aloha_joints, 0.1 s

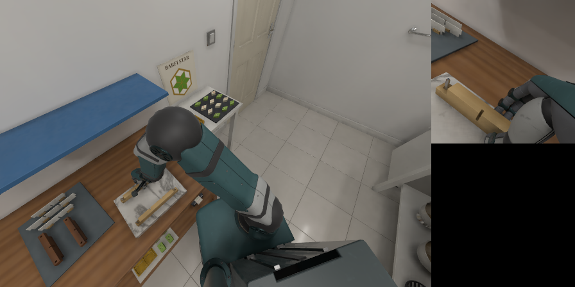R joints -54 35 121 -17 22, 352 451 46, -13 22 -97, 80 59 3, 26, tips 16 25 125, 24 67 126, 6 66 125. Torso joints 651. Base. Camera 11 155 753, 56 -15 -81, -25 -97 0
[-0.947, 0.616, 2.111, -0.298, 0.391, 0.27, 0.016, 0.025, 0.125, 0.024, 0.067, 0.126, 0.006, 0.066, 0.125, 0.651, 0.000, 0.000, 0.000]

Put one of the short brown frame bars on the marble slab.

[-0.946, 0.616, 2.111, -0.297, 0.391, 0.31, 0.015, 0.024, 0.124, 0.024, 0.069, 0.125, 0.006, 0.068, 0.125, 0.651, 0.000, 0.000, 0.000]
